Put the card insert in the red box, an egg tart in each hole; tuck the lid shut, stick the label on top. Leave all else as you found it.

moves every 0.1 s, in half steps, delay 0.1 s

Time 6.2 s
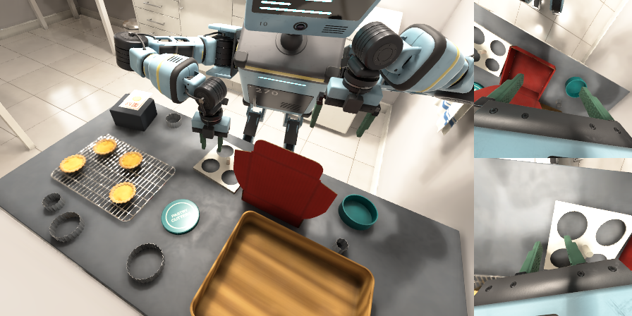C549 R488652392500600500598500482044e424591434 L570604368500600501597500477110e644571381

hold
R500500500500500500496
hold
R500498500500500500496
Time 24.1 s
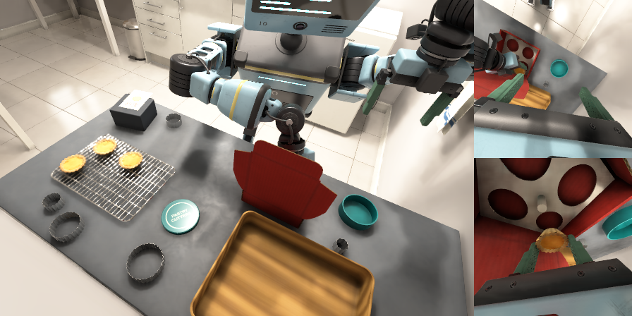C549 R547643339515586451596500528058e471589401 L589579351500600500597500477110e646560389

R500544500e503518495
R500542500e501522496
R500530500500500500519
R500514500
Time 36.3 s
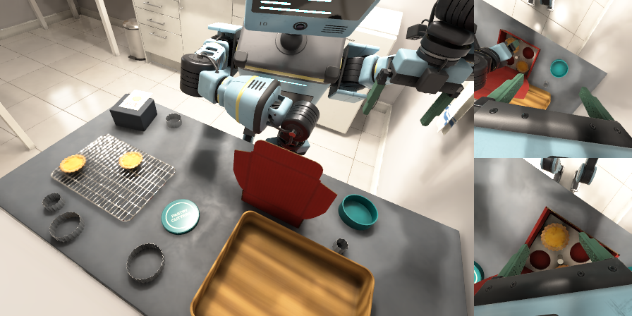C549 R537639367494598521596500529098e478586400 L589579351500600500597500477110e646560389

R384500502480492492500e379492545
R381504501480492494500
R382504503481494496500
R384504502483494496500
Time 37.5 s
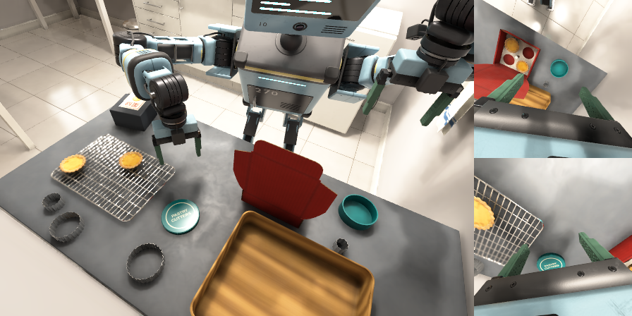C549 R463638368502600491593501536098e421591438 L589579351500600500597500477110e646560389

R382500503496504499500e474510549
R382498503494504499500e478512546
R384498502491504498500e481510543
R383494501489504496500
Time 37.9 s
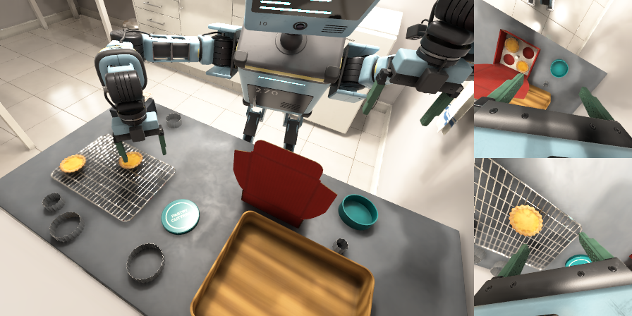C549 R438638368503599488594501534098e415594448 L589579351500600500597500477110e646560389

R383490501485504495500
R383490501483504496500
R383486501481506496500
R385486498480506494500
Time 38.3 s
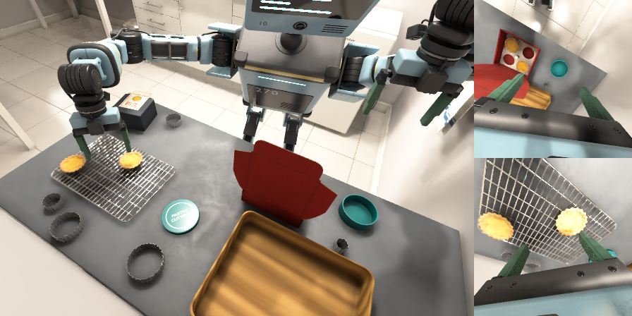C549 R412637368507597477595501531098e412596456 L589579351500600500597500477110e646560389

R389490499480504494500e497502503
R399500499482504494500e499500494
R430524500487502497500
R463544498494502499500
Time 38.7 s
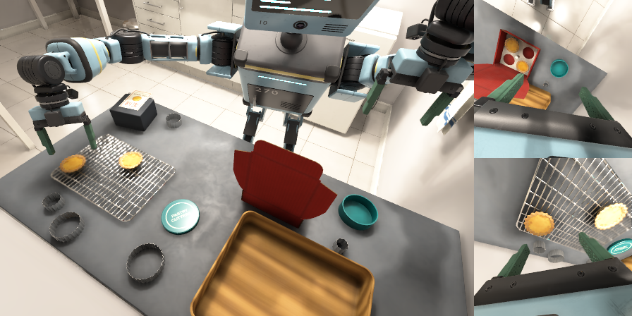C549 R388635367511593464596500527098e412597457 L589579351500600500597500477110e646560389

R487534497
R498516499
hold
hold
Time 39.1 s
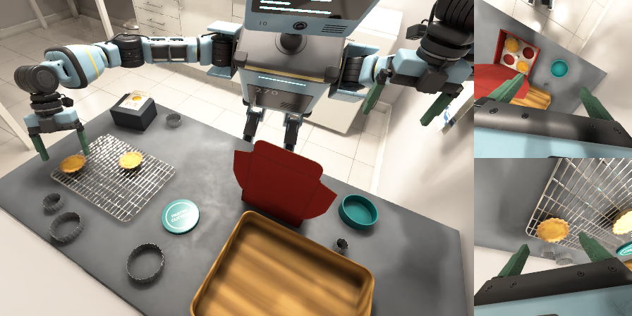C549 R383641367511591461596500527098e412600457 L589579351500600500597500477110e646560389

hold
R501520498
R503538495
R504546493
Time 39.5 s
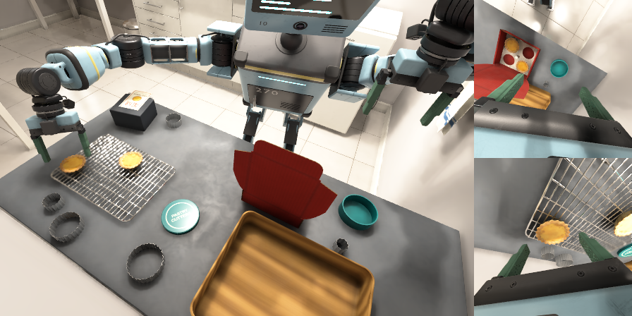C549 R384644367511592461596500527098e412601457 L589579351500600500597500477110e646560389

R505540495
R503524497
hold
hold
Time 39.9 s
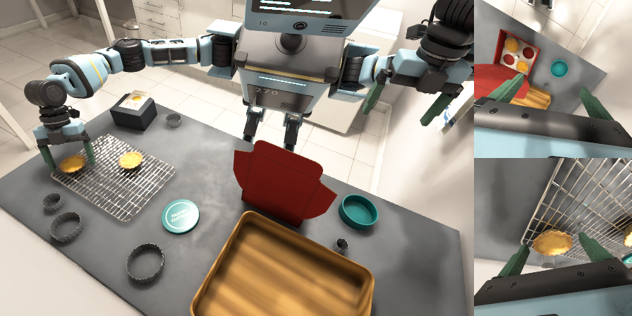C549 R384651366511591461596500527098e411604457 L589579351500600500597500477110e646560389

R500500500500500500464
hold
hold
hold
hold
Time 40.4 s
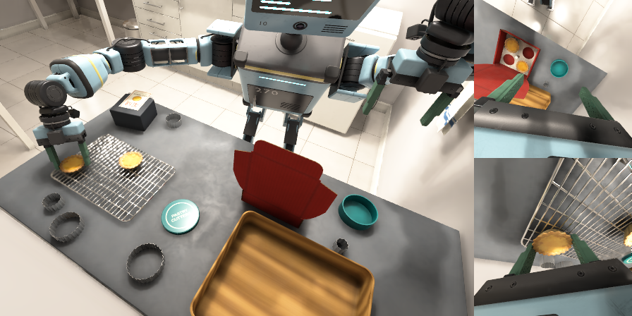C549 R384651366511591461596500527068e411604457 L589579351500600500597500477110e646560389

hold
hold
R500500500500500500496
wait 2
R500500500500500500496
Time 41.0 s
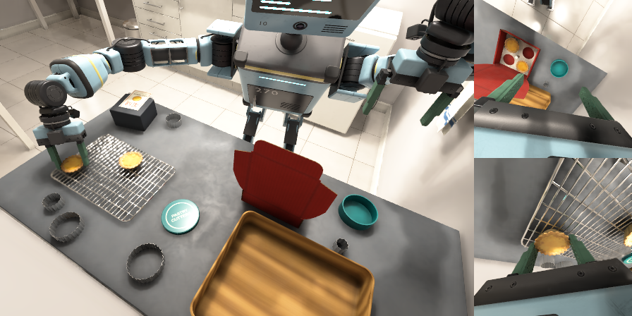C549 R384651366511591461596500527061e411604457 L589579351500600500597500477110e646560389

hold
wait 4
R500500500500500500503
hold
hold
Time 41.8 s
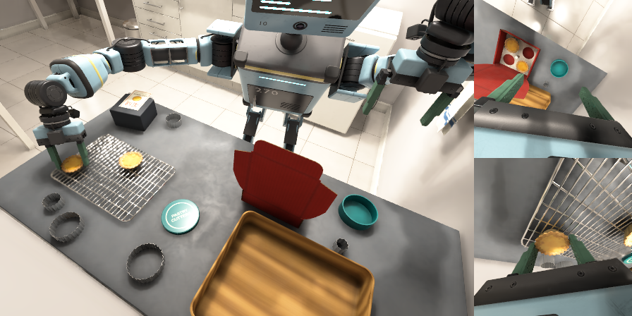C549 R384651366511591461596500527062e411604457 L589579351500600500597500477110e646560389

R500500500500498500497
hold
R500500500500500500496
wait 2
R500468500 L516500474
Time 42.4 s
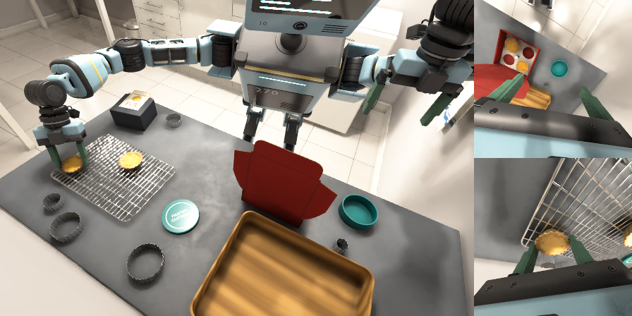C549 R384651366511591461596500527060e412604457 L589579351500600500597500477110e646560389

R504440501500502500500 L531500448
R527432500502508501500 L536502442
R554446502506518501500 L530500452
R583472503509528504500 L516500472
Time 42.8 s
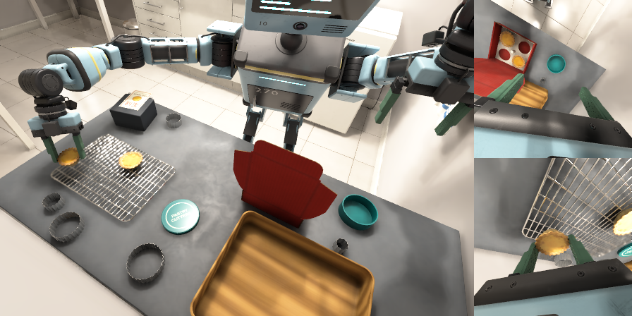C549 R386641366510592461597500525059e411601457 L594579342500600501597500477110e645560388

R606494504512536506500e494488520
R617504501509540504500e497488507
R620504503509542504500e504490489
R622504502507540503500e508488473 L502500500
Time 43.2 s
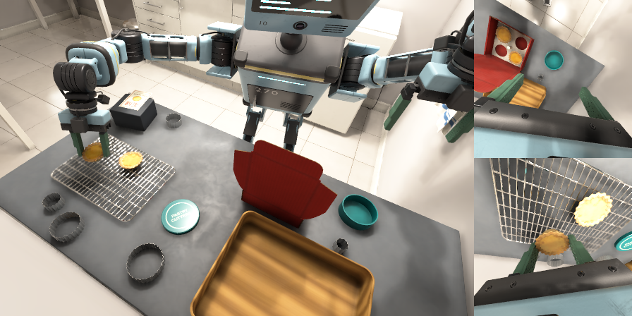C549 R408638367497594467600503500059e411598461 L596579339500600500597500477110e644560388

R623502498504536501500e512486462
R622500496501534498500e516486453
R622500496499534496500e520486446
R624498496499532494500e525482441
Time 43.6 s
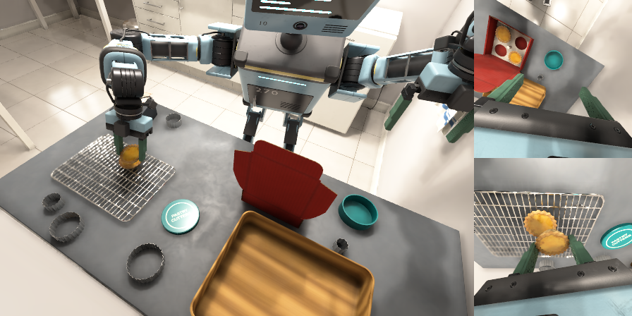C549 R434638367487595472596506473059e413596453 L596579339500600500597500477110e645560388

R624498494498532492500e532478435
R623498492496530493500
R625498491496530493500
R625496489496530493500
